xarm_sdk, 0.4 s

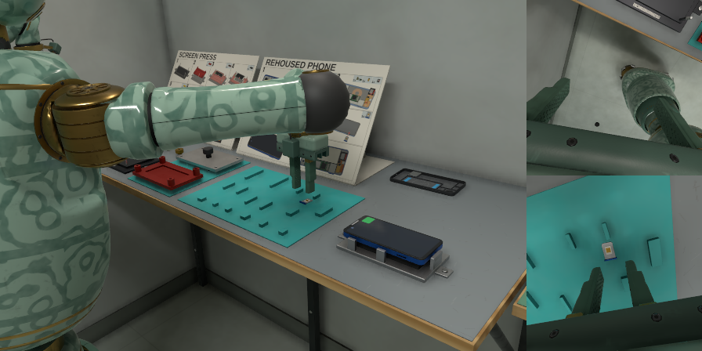R 515 -317 48, -3 0 -100, -22 -98 1, 30. L 354 374 212, 0 0 -100, 0 -100 0, 110. Base. Camera -289 -800 463, 74 55 -38, 57 -82 -7
right.set_servo_cartesian([514.7, -316.8, 48.4, 179.5, 1.4, -12.5])
right.set_gripper_position(234)
left.set_servo_cartesian([354.0, 374.0, 212.0, -180.0, 0.1, 0.0])
left.set_gripper_position(850)
base.move(0.0, 0.0, 0.0)

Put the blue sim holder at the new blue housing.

right.set_servo_cartesian([517.3, -312.2, 30.9, 179.8, 1.3, -13.5])
left.set_servo_cartesian([353.7, 373.7, 212.1, -180.0, 0.1, 0.0])
